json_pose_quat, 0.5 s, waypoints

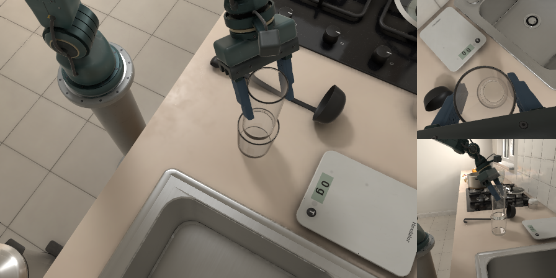R 297 -281 200, 11 -53 -84, -98 -20 0, 63. Camera 142 -522 705, 8 37 -92, 96 -27 -2
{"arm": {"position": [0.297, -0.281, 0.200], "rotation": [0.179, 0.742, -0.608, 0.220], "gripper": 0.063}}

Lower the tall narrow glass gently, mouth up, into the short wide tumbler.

{"arm": {"position": [0.297, -0.281, 0.145], "rotation": [0.178, 0.742, -0.608, 0.220], "gripper": 0.054}}
